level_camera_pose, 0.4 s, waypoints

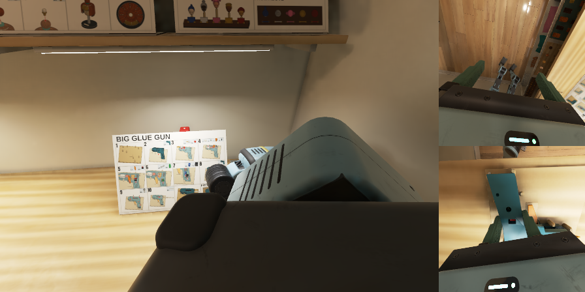R 16 546 312, 7 98 -19, -95 1 -31, 43. L -431 222 -202, 0 100 0, -8 0 100, 110. Base. Head -70 34. Camera 603, 0 55 83, 100 0 0
R504636328507598481405501469043 L392555199500600500492500600110 B500500500 E500500

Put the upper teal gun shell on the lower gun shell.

R504639328507598481405501469032
